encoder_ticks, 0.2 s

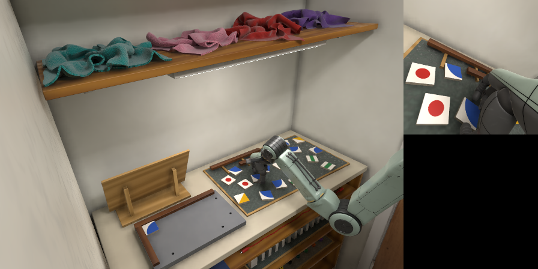R joints -26 17 116 -27 -104 34, 587 168 19, 0 0 -100, 94 -35 0, 34, tips 21 19 134, 21 93 135, 8 52 89, -14 49 80. Torso joints 531. Camera -152 783 769, 79 -38 -48, -46 -89 -6
1747,2239,3364,1742,866,2431,34,21,19,134,21,93,135,8,52,89,-14,49,80,531

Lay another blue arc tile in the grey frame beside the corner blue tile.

1746,2229,3354,1744,884,2442,34,20,20,134,21,93,135,8,53,88,-14,49,80,531
